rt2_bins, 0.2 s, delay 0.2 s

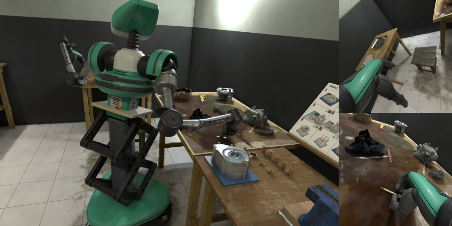R 226 -508 9, 0 27 -96, 100 2 1, 7, tips 17 31 107, 18 62 108, 6 44 74, -10 40 66, -21 40 59. L 241 677 226, 0 0 -100, -100 0 0, 96, tips 15 12 123, 21 -106 124, 4 -106 125, -13 -107 122, -28 -104 102. Base. Camera -838 -746 581, 81 44 -39, 50 -86 6

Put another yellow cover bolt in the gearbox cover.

0 128 128 127 127 128 127 236 128 128 128 128 128 128 128 128 128 128 128 128 128 128 128 128 128 128 128 128 128 0 128 128 128 128 128 128 128 128 128 128 128 128 128 128 128 128 128 128
